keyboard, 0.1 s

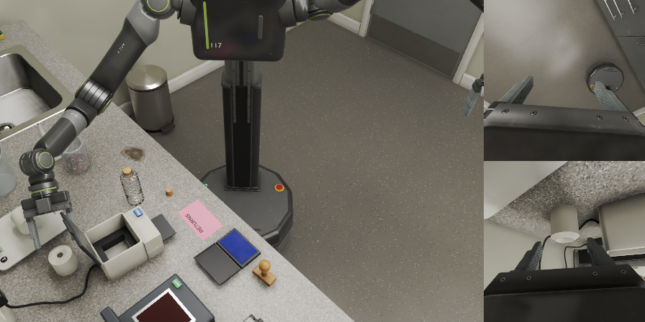R -494 986 615, 22 67 -71, 95 1 30, 80. L 608 709 805, 0 100 0, -100 0 5, 110. Camera 1073, 0 74 67, 100 1 0

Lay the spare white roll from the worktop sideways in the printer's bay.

-
